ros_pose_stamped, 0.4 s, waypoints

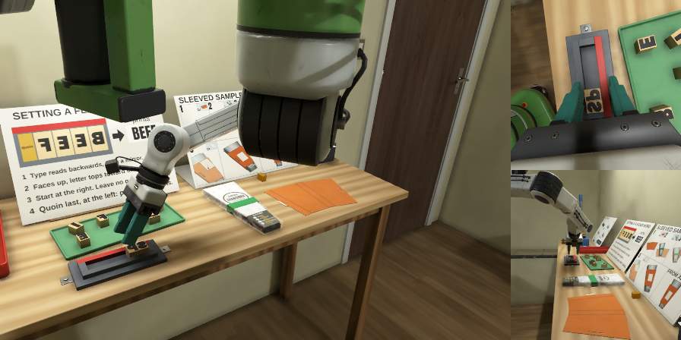R 722 -29 67, 16 46 -87, 94 -33 0, 42. Base. Camera 109 411 539, 50 -77 -39, -82 -56 6
pose: {position: {x: 0.7218, y: -0.0289, z: 0.0671}, orientation: {x: -0.789, y: -0.560, z: -0.207, w: 0.147}}
gripper: {position: 0.0420}
base: {forward: 0.0000, left: 0.0000, turn_left: 0.000}

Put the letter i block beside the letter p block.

pose: {position: {x: 0.8625, y: -0.0141, z: 0.0766}, orientation: {x: -0.674, y: -0.692, z: -0.180, w: 0.189}}
